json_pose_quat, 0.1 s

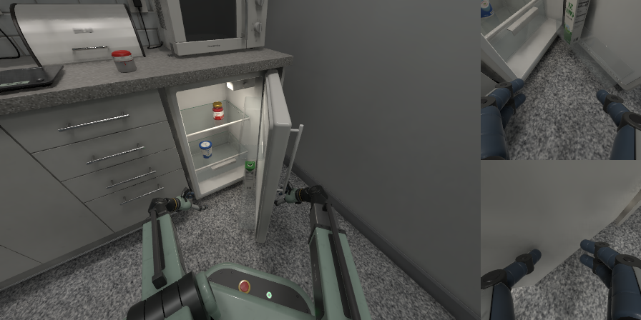R 620 -23 332, 31 64 -70, 90 -44 0, 55, tips 0 -37 145, 12 35 147, -12 35 147. L 499 380 309, 68 -29 -68, -39 -92 0, 102, tips 0 60 146, 12 -59 147, -12 -59 147. Camera 41 22 1090, 72 19 -67, 26 -97 0
{"right": {"position": [0.620, -0.023, 0.332], "rotation": [0.202, -0.783, -0.489, -0.327], "gripper": 0.055, "thumb": [0.000, -0.037, 0.145], "index": [0.012, 0.035, 0.147], "middle": [-0.012, 0.035, 0.147]}, "left": {"position": [0.499, 0.380, 0.309], "rotation": [0.083, 0.897, -0.183, 0.394], "gripper": 0.102, "thumb": [0.000, 0.060, 0.146], "index": [0.012, -0.059, 0.147], "middle": [-0.012, -0.059, 0.147]}}

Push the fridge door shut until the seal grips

{"right": {"position": [0.604, 0.041, 0.332], "rotation": [0.203, -0.781, -0.493, -0.326], "gripper": 0.058, "thumb": [0.000, -0.040, 0.146]}, "left": {"position": [0.472, 0.410, 0.315], "rotation": [0.085, 0.903, -0.197, 0.374]}}
